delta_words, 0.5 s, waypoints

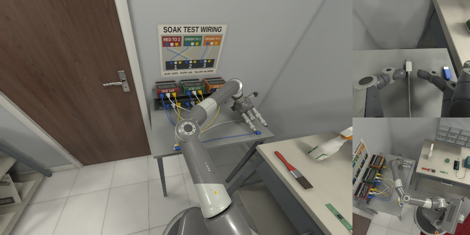R 502 524 593, 65 76 -5, 5 -11 -99, 25, tips 0 -25 158, 30 125 157, 0 23 160, -30 125 157. Base. Head 17 41. Camera 559, 1 67 74, 100 -1 0

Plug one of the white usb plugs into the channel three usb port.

R right 14 down 26 away 3 ccw 1 open 1t500499500i500500500m500500500r500500500 B500500500
